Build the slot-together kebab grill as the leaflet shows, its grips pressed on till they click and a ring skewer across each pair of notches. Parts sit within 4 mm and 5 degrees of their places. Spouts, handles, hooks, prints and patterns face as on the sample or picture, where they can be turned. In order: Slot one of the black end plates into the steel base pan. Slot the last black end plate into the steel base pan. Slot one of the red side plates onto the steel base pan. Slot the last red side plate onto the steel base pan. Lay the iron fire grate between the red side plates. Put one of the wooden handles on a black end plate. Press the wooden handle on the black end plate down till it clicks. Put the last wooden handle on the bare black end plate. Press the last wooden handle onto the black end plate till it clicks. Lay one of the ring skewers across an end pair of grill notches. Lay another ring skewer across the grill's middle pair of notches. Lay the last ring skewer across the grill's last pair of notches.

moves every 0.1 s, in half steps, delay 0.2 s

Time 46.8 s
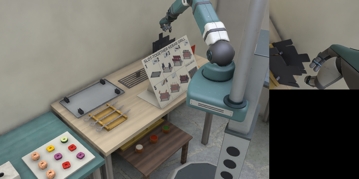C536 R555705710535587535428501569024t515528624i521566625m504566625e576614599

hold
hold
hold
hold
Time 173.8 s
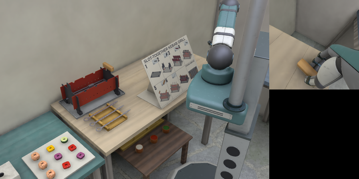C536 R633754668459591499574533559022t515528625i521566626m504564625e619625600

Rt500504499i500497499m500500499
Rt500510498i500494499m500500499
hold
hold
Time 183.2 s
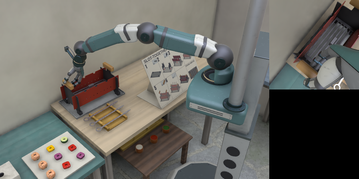C536 R406714568432566468543571555035t515522625i521572625m504572625e513632545

R513498516
R508504512500500500500
R504510506
R500514500
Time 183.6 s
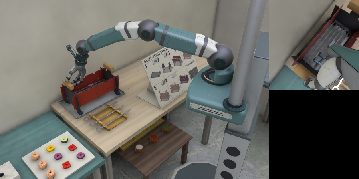C536 R409714571432566468543571556035t515522625i521572625m504572625e514629546

R500514500
R500516500
R500520500
R498522499t499504499
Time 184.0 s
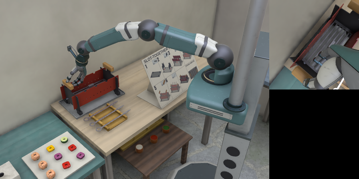C536 R409716571432566468543571556039t516519625i521572625m504572625e514630546

R498524499t499506499
R500522500t498509499
Rt498511499
R497520501t497513499
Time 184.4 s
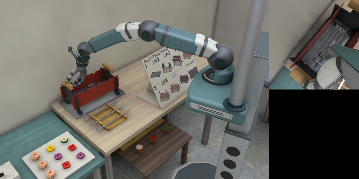C536 R409717571431565468543571556043t517514624i521572625m504572625e514631546

Rt496514499
Rt496515499
Rt495516499
R499524504t495516498
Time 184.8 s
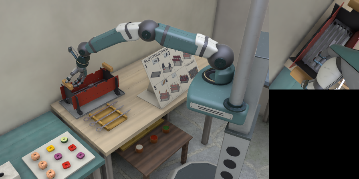C536 R409717571431565468542572556041t517516625i521572625m504572625e514631546

R499528504t495517498
R500530504t495517498
R501532503t495518497
R500532504t494519497
Rt494521497
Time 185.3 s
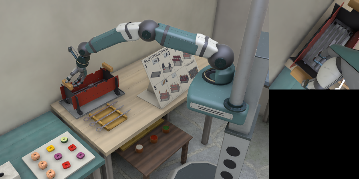C536 R409717571430565469542572556041t517517625i521572625m504572625e514630546

R500532504t494521496
Rt493522496
Rt493523496
R500534504t493523495
R500538504t493524495
R500540504t493524495
R502542505t493524495
Rt493525494
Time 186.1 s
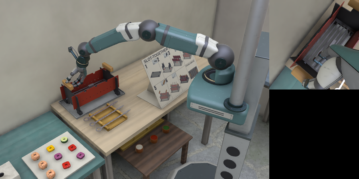C536 R409717571430564469541572555039t516519625i521572625m504572625e514631546

hold
Rt492526494
Rt492527494
R502538507
R502522507t492527493
R502500507t492527493
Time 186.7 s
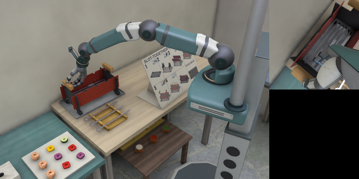C536 R409717570430564469541572555038t517519625i521572625m504572625e514630546

R504482508t492526493
R507472509t492521494
R506478507t494513495
R504490508t499500500
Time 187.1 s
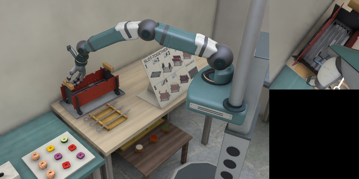C536 R408713570432566468543571555021t511536622i521572625m504572625e514628546

Rt505482505
Rt507479506
R498500499t506482504
hold
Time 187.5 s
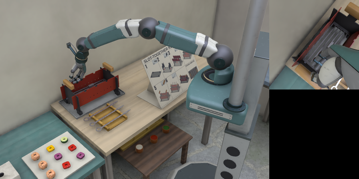C536 R409711571432566468543571556022t510536622i521572625m504572625e515627546

R510496497
R526492493
R547482490
R566474484
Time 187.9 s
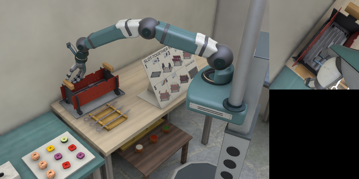C536 R410710571432566468543571556035t515523624i521572625m504572625e516624546

R587466479
R603460474
R615456472
R618456469
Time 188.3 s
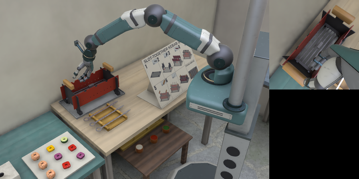C536 R425705567432566468543571556035t515522624i521572625m504572625e527603543

R618454469
R618454469
R620454470501498498500
R620456470
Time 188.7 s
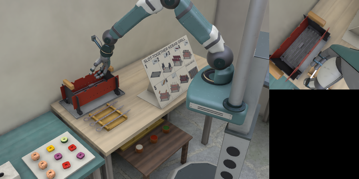C536 R453694560432566469543571556035t515522624i521572625m504572625e545585538

R618454469
R618454469
R616454468
R614456470
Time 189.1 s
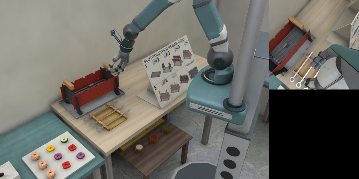C536 R475685555432566469543571556035t515522624i521572625m504572625e568573532

R602460474
R585468478
R564476483499500497500
R543482488
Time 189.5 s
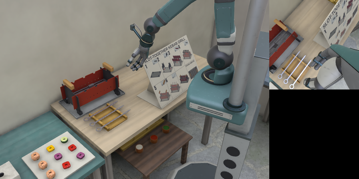C536 R498677549432566469543571557035t515522624i521572625m504572625e592569524

R524488494
R510494497
hold
hold
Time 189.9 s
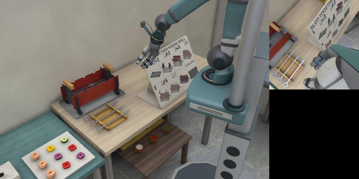C536 R506673547432567469543570556035t515522624i521572625m504572625e601569521

hold
R500500500500500500500 B500500502
B500500508
B500500516
B500500525
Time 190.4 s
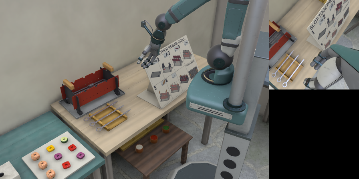C536 R506673546433567469543570556035t515522624i521572625m504572625e601569521

R498500499 B500500533
B500500541
B500500548
B500500555
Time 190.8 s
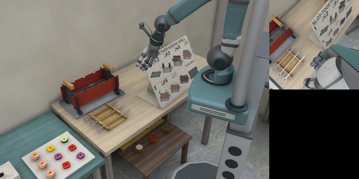C536 R503673537436567462538570560035t515522624i521572625m504572625e600569521

B500500561
B500500567
R501500498 B500500572
B500500576
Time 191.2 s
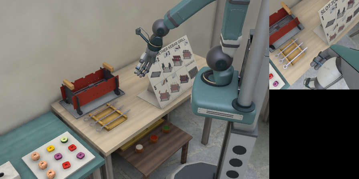C536 R501673519444567452527570566035t515522624i521572625m504572625e599569520

B500500579
B500500582
B500500585
B500500587
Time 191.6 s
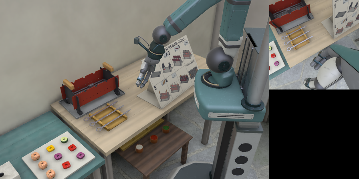C536 R503673498454567441513570570035t515522624i521572625m504572625e599569518

R500500500500498500500 B500500587
B500500586
B500500584
B500500583
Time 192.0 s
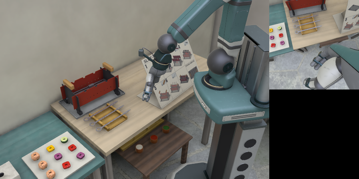C536 R511673473471567432495570571035t515522624i521572625m504572625e599569516

B500500580
B500500577
B500500572
B500500567
